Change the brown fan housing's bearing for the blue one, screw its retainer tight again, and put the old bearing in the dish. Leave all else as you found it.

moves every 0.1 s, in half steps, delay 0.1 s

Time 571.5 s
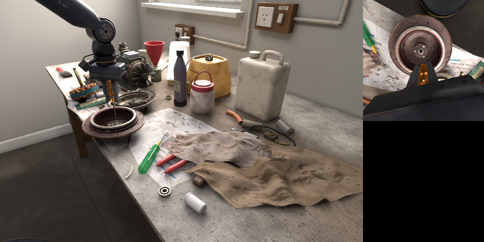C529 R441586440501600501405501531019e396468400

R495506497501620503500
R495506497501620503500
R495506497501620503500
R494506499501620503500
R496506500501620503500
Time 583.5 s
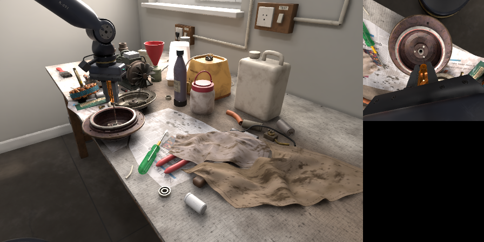C529 R441587440501600501409501542019e396468400

R495506497499620502500
R495506497499620502500
R496506498501620503500
R496506498501620503500
R496506498501622503500
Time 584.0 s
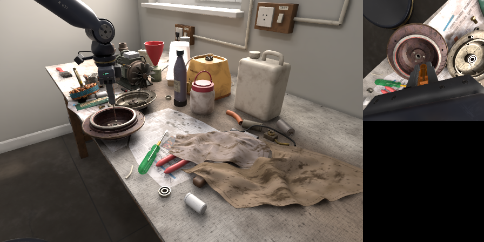C529 R441587440501600500487500599019e396468401

R496506500501620503500
R496506500501622503500
R496506498502620501500
R498506499502620501500
R498506499501620503500
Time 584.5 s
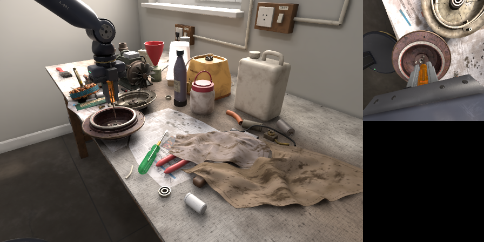C529 R441587440501600500589499545019e396468401

R498506499501620503500
R498506499502622501500
R498506499502614501500
R498506499502570501500
R498506499502526501500
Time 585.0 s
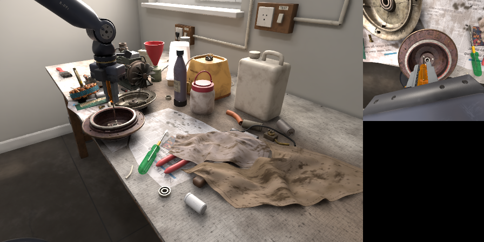C529 R441587440500600500584500445019e396468401

hold
hold
hold
R498500499
R498496499500494500500
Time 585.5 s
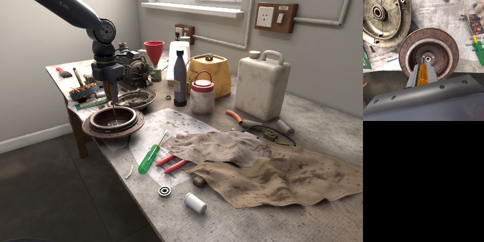C529 R441587440500600500581500441019e396468401

R498494499500452500500
R498496499500406500500
R496498498500386500500
R496498498500382500500
R497498496500384500500
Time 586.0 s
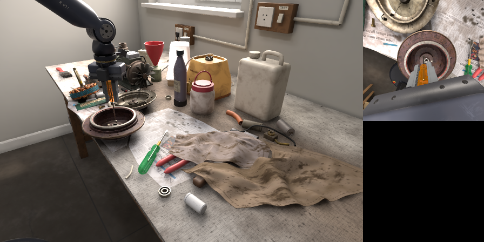C529 R441587440500600500600500507019e396468401

R497498496500382500500
R499498497500382500500
R500498496500382500500
R498498495500382500500
R498498495500382500500
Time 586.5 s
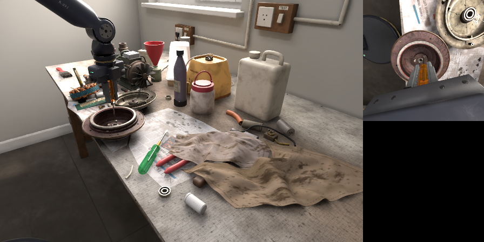C529 R441586440500600500537500593019e396468401

R499498497500382500500
R501498498500382500500
R501498498500382500500
R500498496500380500500
R500498496500382500500
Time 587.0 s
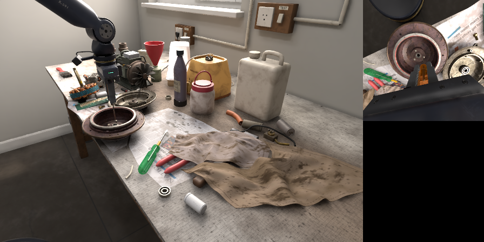C529 R441586440500600500433500574019e396468400

R501498498500382500500
R503498499500382500500
R501500498501380498500
R501500498501382498500
R500498500500382500500
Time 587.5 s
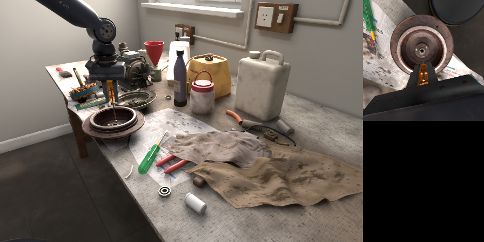C529 R441587439500600500402500482019e396468400

R500498500500382500500
R500498500500384500500
R498498499500384500500
R498498499500382500500
R498498499501380498500
